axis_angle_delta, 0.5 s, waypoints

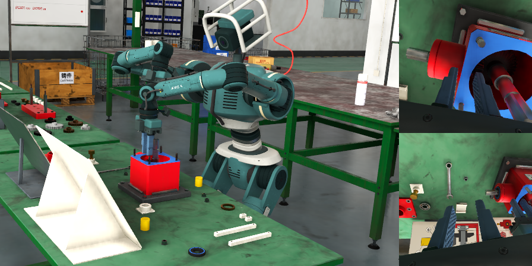R 348 -158 273, 33 5 -94, -12 99 1, 30. L 499 12 137, 0 0 -100, 20 98 0, 24. Base. Camera 1729 1441 654, -70 -67 -23, -70 71 6

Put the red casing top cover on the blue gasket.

right position: 5.4 -7.1 -3.4; rotation: 0.22 0.41 -0.89 11.7; gripper: 7.6
left position: -2.1 -0.1 4.4; rotation: -0.08 -0.18 0.98 0.8
base: 0.0 0.0 0.0
